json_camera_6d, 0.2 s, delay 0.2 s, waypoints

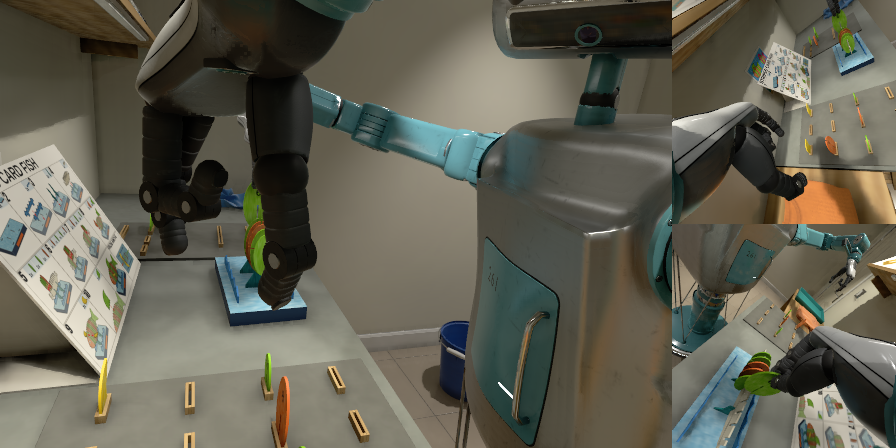R -151 -83 833, -9 97 25, 22 26 -94, 0, tips 14 37 125, 23 50 126, 6 53 125. L -60 18 218, -10 95 28, 79 25 -57, 44, tips 15 -6 121, 15 -87 122, 6 -44 74. Base. Camera 399, 9 -96 -28
{"right": {"position": [-0.151, -0.083, 0.833], "rotation": [0.971, 0.026, 0.238, 0.223, 0.261, -0.939], "gripper": 0.000, "thumb": [0.014, 0.037, 0.125], "index": [0.023, 0.050, 0.126], "middle": [0.006, 0.053, 0.125]}, "left": {"position": [-0.060, 0.018, 0.218], "rotation": [0.611, -0.166, 0.774, 0.785, 0.246, -0.568], "gripper": 0.044, "thumb": [0.015, -0.006, 0.121], "index": [0.015, -0.087, 0.122], "middle": [0.006, -0.044, 0.074]}, "base": [0.000, 0.000, 0.000]}

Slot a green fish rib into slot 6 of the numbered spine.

{"right": {"position": [-0.152, -0.075, 0.836], "rotation": [0.971, 0.027, 0.237, 0.222, 0.261, -0.940], "gripper": 0.000, "thumb": [0.015, 0.042, 0.125], "index": [0.024, 0.052, 0.126], "middle": [0.006, 0.053, 0.125]}, "left": {"position": [-0.060, 0.017, 0.218], "rotation": [0.611, -0.166, 0.774, 0.786, 0.245, -0.568], "gripper": 0.044, "thumb": [0.015, -0.007, 0.121], "index": [0.015, -0.087, 0.122], "middle": [0.006, -0.044, 0.073]}, "base": [0.000, -0.001, 0.000]}
